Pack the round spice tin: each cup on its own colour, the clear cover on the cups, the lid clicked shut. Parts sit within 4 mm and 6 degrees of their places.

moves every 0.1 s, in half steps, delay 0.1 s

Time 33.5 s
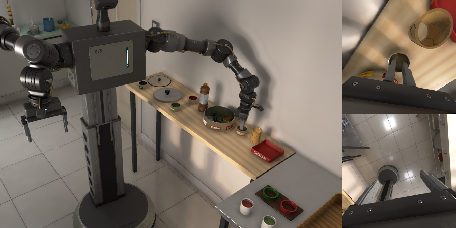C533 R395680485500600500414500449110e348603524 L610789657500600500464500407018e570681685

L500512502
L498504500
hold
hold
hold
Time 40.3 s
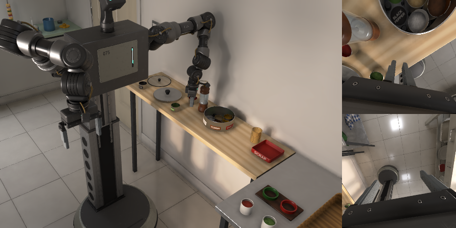C533 R435680479500600500427500432110e384603506 L535773698500600500485500401018e543657743

L500500500 B516501581
B516502586
R502498502 L498500502 B517502587
B517502588
B518502588
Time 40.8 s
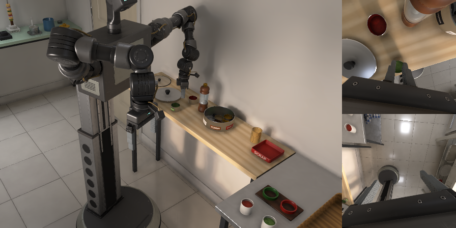C533 R488680485500600500450500414110e432603496 L520773724500600500514500401018e515656769

B517502586
B517502582
L500500500 B516502579
B515501573
B513501567
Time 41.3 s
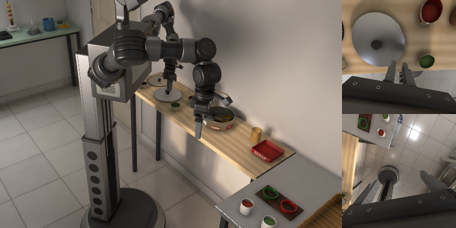C533 R537680507500600500477500403110e480603501 L498773744500600500542500409018e480656786

L500500500 B512501560
R496500499 B510501552
R496500497 B509501543
R497500496 B507501533
B505501523
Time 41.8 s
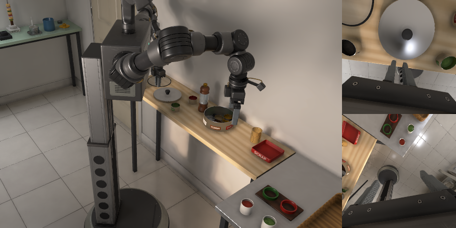C533 R565680529500600500496500400110e507603510 L481773754500600500559500419018e457656791

R497500496 L502500498 B503501514
hold
hold
L500498498
hold
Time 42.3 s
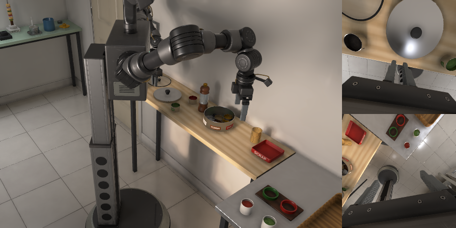C533 R569680533500600500500500400110e511603512 L478773756500600500562500421018e454657792

R500500500 L500500500500502500500
hold
hold
hold
L487502520500510500500
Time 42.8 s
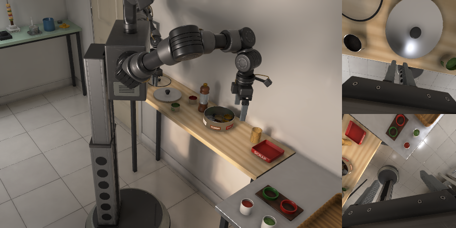C533 R569680533500600500500500400110e511603511 L478773755500600500561500421018e454657792

L472506544500522500500
L455512569500528500500
L444516582500532500500
L442520591500532500500
L443524588500532500500
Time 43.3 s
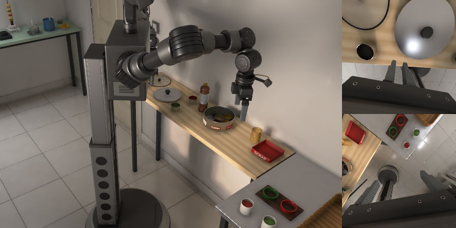C533 R569680532500600500500500400110e511603511 L468776769499600500544500410018e448649791

L450526579500532500500
L456524566500532498500
L467520551500528500500
L475516538500520500500
L485512522500512500500
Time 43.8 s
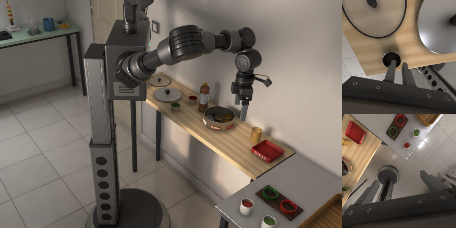C533 R569680533500600500500500400110e511603511 L458781786500600499520500402018e448650791

L490506513500508500500
hold
hold
hold
L500524502502500498500
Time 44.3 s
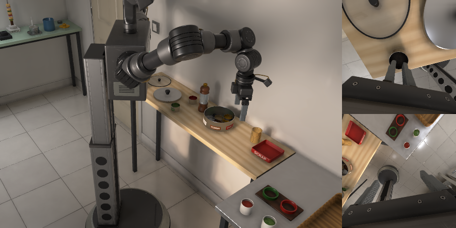C533 R569680532500600500500500400110e511603511 L456783788500600499515500401018e449650791

L500544502
L500544502
L500528502500500500516
L500512500
L500506498
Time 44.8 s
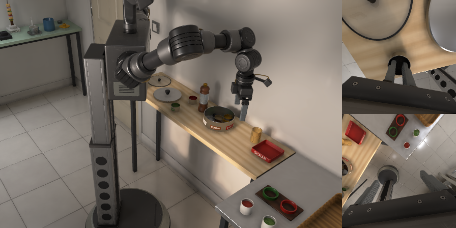C533 R569680533500600500500500400110e511603511 L456790789501600500515500401020e453658791

hold
hold
hold
hold
hold
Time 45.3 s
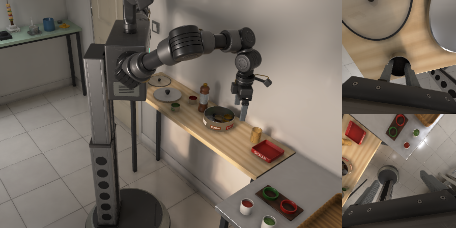C533 R569680532500600500500500400110e511603511 L456791788501600500515500401031e453658792

hold
L500454500
L504410497e446414491
L525398474502502500500e444410487
L551416445500504500500e460442487
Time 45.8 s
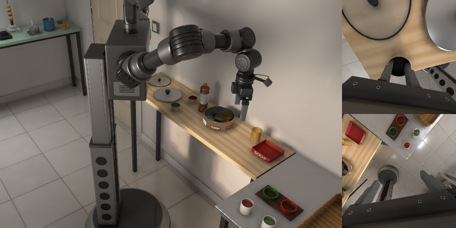C533 R569680533500600499500499400110e511603511 L456780788501600500515500401031e445646790

L573440426500506500500
L582452422500506500500
L584460420500506500500
L584464418498508500500
L582462416498508500500
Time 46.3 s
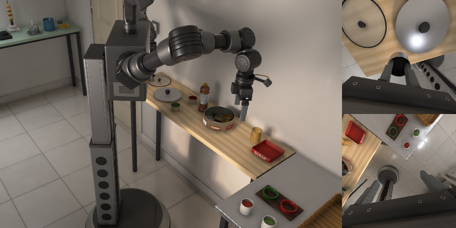C533 R569680533500600500500500400110e511603512 L475766770501600501510501401031e447644790

L579462415500506500500
L580460417500506500500
L582462416500506502500
L580462419500506502500
L578464421500506500500
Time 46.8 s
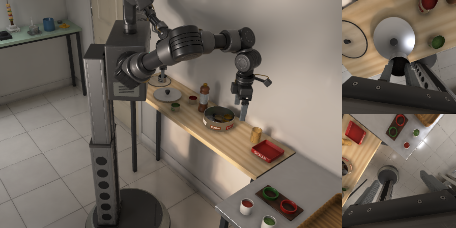C533 R569680532500600500500500400110e511603512 L495756750500600500504500400031e463661791

L560472439e591560484
L541482458500504500500e571528484
L526486470e559498486
L523486473e556490484
L527486474500502500500e554488485
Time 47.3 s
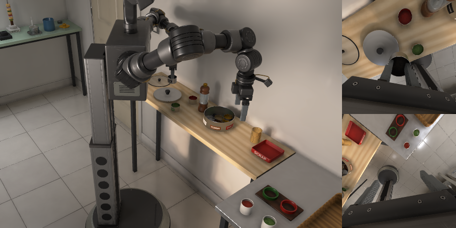C533 R569680532500600500500500400110e511603511 L508751738501600500501500400031e481668788

L530484470e558488482
L550476451500504500500e590478468
L568468432500506500500e618466450
L582460420500508500500e631450436
Re502498498 L586460418500506502500e619434427
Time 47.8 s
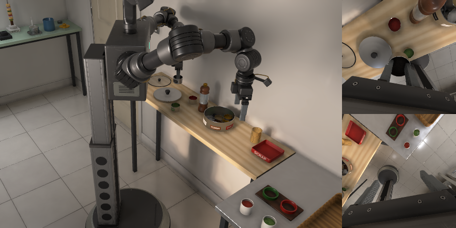C533 R569680533500600499500499400110e511603511 L520745727501600500498500400031e504661779

L586462422500506500500e606424419
L587464426500506500500e592418417
L589468429500506500500e578430419
L596478431500506500500e571456416
L600494434500506498500e562484423
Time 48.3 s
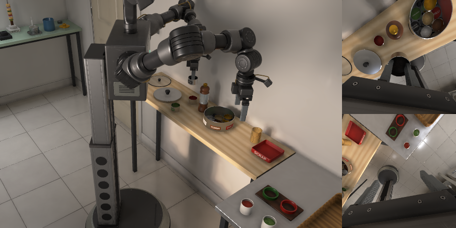C533 R569680532500600500500500400110e511603511 L542736709500600501493501400031e527644760

L603510438498508498500e557504426
L594542451e551526431
L580570463500506500500
L558596478500506500500
L539610487500508498500
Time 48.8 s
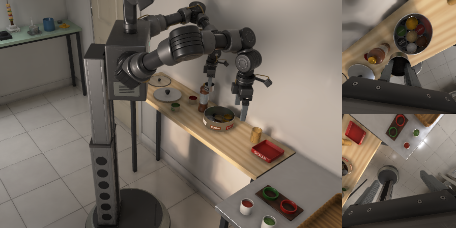C533 R569680532500600500500500400110e511603511 L565745696500600501487501401031e540651743

L522606495500508498500
L512596496500506498500
L506572499500504498500
L502554500500504498500
L500534500
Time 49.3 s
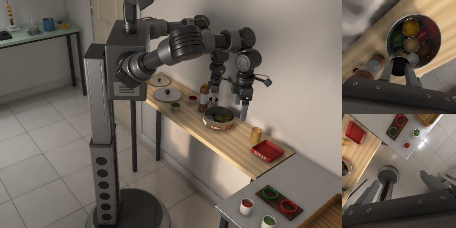C533 R569680533500600500500500400110e511603511 L570767695500600500482501402031e543666738

L500522500500502500500
hold
hold
hold
L498528500
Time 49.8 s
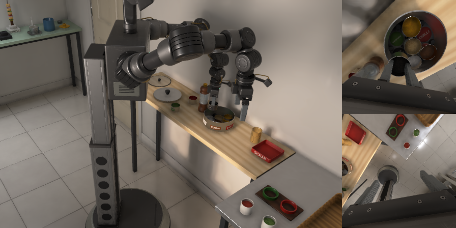C533 R569680532500600500500500400110e511603511 L570771695500600500481500402031e543668738

L496558501
L496574501
L498566500
L500552500
L498538500
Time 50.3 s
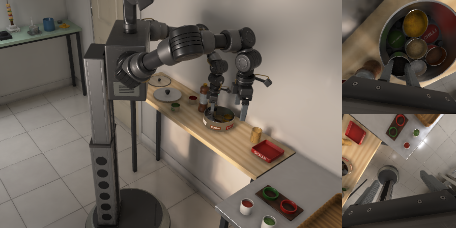C533 R569680533500600500500500400110e511603511 L569785695500600500481500402031e543679735

L498524500
L500514500
L500508500
hold
hold
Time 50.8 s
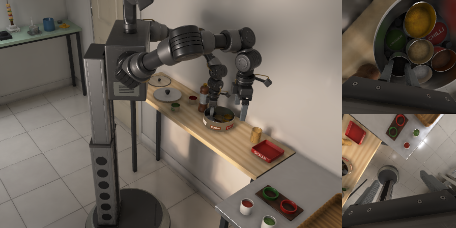C533 R569680532500600500500500400110e511603511 L569789695501600500481500402031e542681734

L500502500500500500490
L500502500500500500490
L500502500500500500490
L498500500500500500497
L500476500
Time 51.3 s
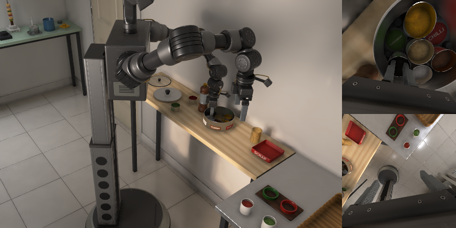C533 R569680532500600500500500400110e511603511 L570790695501600500481500402019e542682734

L500430500e504446518
L502392500e505422524
L498382500e501418526
L496384503500504502500e497424525
L495386509500512502500e493422525
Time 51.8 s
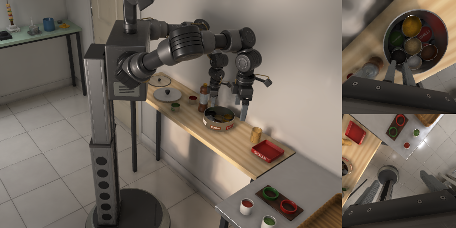C533 R569680532500600500500500400110e511603511 L569767695501600500480500402018e542666740

L492388517500520500500e486418530
L486390528500524500500
L472406548500524502500
L461430570500522502500
L453456587500522502500
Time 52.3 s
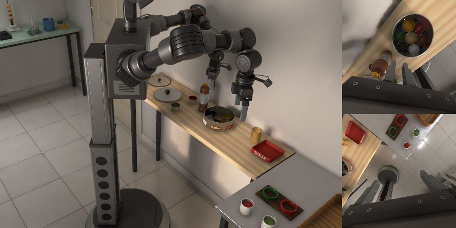C533 R569681532500600500500500400110e511602511 L564743704501600500463500407018e535649751

L449478598500522500500
L445496600500522500500
L445504600500522500500
L446522594500524502500
L453544585500524502500e433520555
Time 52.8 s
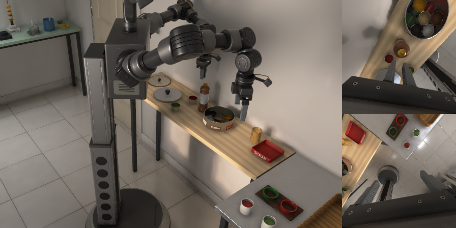C533 R569680533500600500500500400110e511602511 L551741728501600499445500416018e516649772

L461570570502522500500
L473588554502522500500
L481600537500522500500
L485610526500522500500
L488606518500522500500e500566498
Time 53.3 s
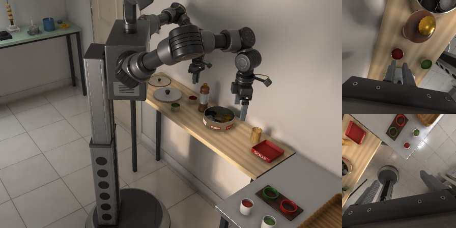C533 R569680533500600500500500400110e511603511 L544763740500600500430500428018e509660777

L493594511500522500500
L497574506500518498500
L498558502500510498500
L498538502
L498524500
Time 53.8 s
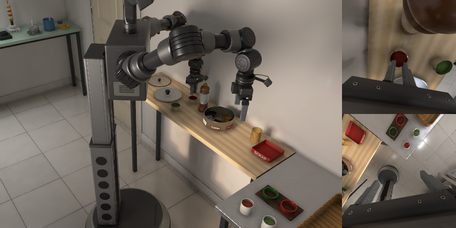C533 R569680533500600500500500400110e511603511 L542781742500600500422500437018e510671775

L500512500
hold
hold
hold
L500522500
L502544500
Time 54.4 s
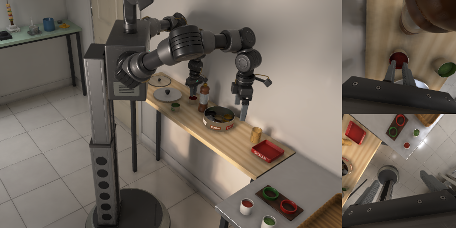C533 R569680533500600500500500400110e511603511 L542783742500600500422500437018e511673775

L500544500
L502526500500500500516
L500512500
hold
L498502500
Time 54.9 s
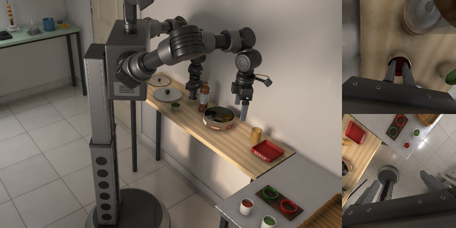C533 R569680533500600500500500400110e511603511 L543791742500600500422500437026e512677773

hold
hold
hold
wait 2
L500454500e495466511
L500408498
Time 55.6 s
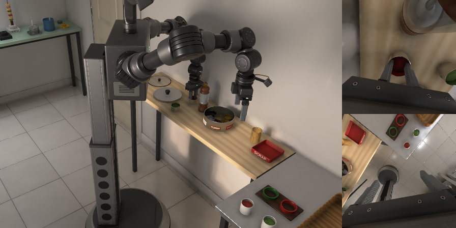C533 R569680532500600500500500400110e511603511 L543790742500600500422500437030e512675773

L494380487500506500500
L482382472500512500500
L471394449500516500500
L466406430500518500500
Re500500500 L466418414500518502500e537458475
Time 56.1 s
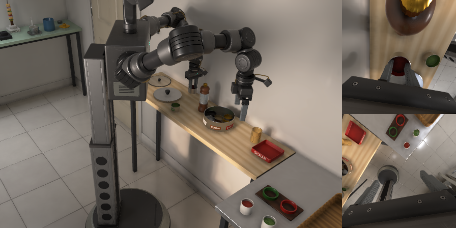C533 R569680533500600500500500400110e511603511 L539764735501600500418501443031e509662777

Re500500500 L475422406500518502500e557456458
L491426402500518502500e569450444
L509428402500516500500e574454432
L534436405500516500500e576456419
L558450409500516502500e573462415
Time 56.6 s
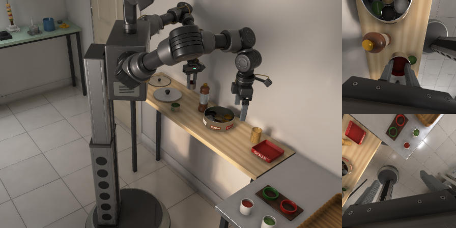C533 R569680532500600500500500400110e511603511 L537745712501600500410501456031e525651764

L578484419500518502500e568482418
L587516426500518500500e562506419
L590544433500518500500e558528418
L589558440500516500500e550540423
L587566442498516498500e544542421
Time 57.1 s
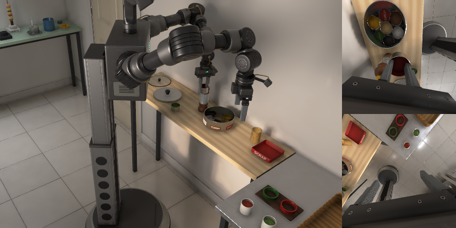C533 R569680532500600500500500400110e511603511 L557746694499600500405500470031e540652743

L585568444498516498500
L585568444500516498500
L583568444500518498500
L578560447500518498500
L566552453500516498500
